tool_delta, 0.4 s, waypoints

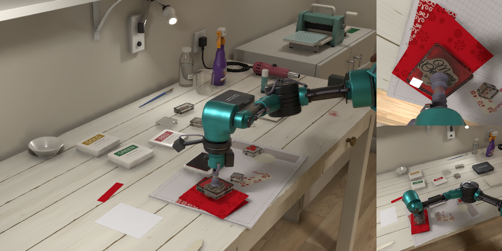R 81 672 1183, 0 100 0, -18 0 98, 0. Camera 1477, 1 40 92, 100 -2 0

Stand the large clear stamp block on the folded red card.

R500499523500500500500
